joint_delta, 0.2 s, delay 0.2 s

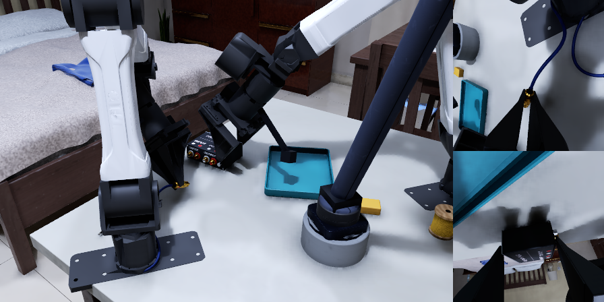R joints 63 18 110 16 104 19, 283 82 35, 48 40 -78, -64 77 0, 75. L joints 8 11 126 74 60 -33, 179 217 46, -51 -43 -75, 36 68 -64, 10. Camera -409 287 442, 84 -23 -50, -28 -96 -1

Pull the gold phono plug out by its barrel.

R474433464627489505500 L500500500500500500490
